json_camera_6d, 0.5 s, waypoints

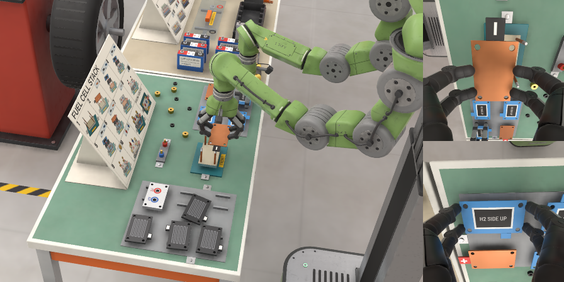R 114 -164 2080, -5 74 67, -16 66 -74, 92, tips 18 -54 147, 18 54 147, -18 54 147, -18 -54 147. L 26 -22 1790, -5 73 68, -99 -14 9, 49, tips 19 33 134, 18 -32 132, -18 -32 132, -18 32 132. Base. Camera 1296, 5 -74 -67
{"right": {"position": [0.114, -0.164, 2.080], "rotation": [0.987, 0.141, -0.083, -0.156, 0.658, -0.736], "gripper": 0.092, "thumb": [0.018, -0.054, 0.147], "index": [0.018, 0.054, 0.147], "middle": [-0.018, 0.054, 0.147], "ring": [-0.018, -0.054, 0.147]}, "left": {"position": [0.026, -0.022, 1.790], "rotation": [-0.161, 0.665, -0.729, -0.986, -0.143, 0.087], "gripper": 0.049, "thumb": [0.019, 0.033, 0.134], "index": [0.018, -0.032, 0.132], "middle": [-0.018, -0.032, 0.132], "ring": [-0.018, 0.032, 0.132]}, "base": [0.000, 0.000, 0.000]}

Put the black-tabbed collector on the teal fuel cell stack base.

{"right": {"position": [0.114, -0.164, 2.080], "rotation": [0.987, 0.141, -0.082, -0.156, 0.659, -0.736], "gripper": 0.078, "thumb": [0.018, -0.049, 0.148], "index": [0.018, 0.046, 0.148], "middle": [-0.018, 0.046, 0.148], "ring": [-0.018, -0.046, 0.148]}, "left": {"position": [-0.002, -0.005, 1.810], "rotation": [-0.160, 0.658, -0.736, -0.986, -0.148, 0.082], "gripper": 0.033, "thumb": [0.019, 0.021, 0.130], "index": [0.018, -0.014, 0.125], "middle": [-0.018, -0.015, 0.126], "ring": [-0.018, 0.014, 0.125]}, "base": [0.000, 0.000, 0.000]}
